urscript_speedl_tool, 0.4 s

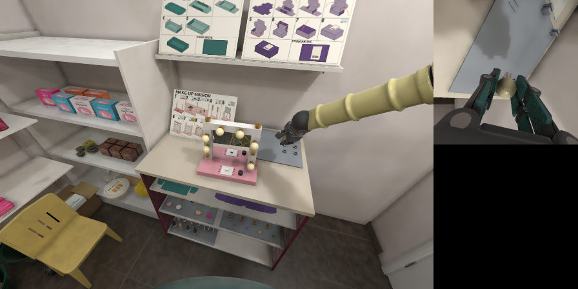R 356 528 698, 9 80 59, -1 -59 81, 32. Base. Camera 677, 0 63 78, 100 0 0

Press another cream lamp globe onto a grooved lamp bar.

speedl(in_tool([0.113, -0.142, -0.111, -0.15, 0.09, 0.70]), a=5)
rq_move(255)
set_base([0.000, 0.000, 0.000])
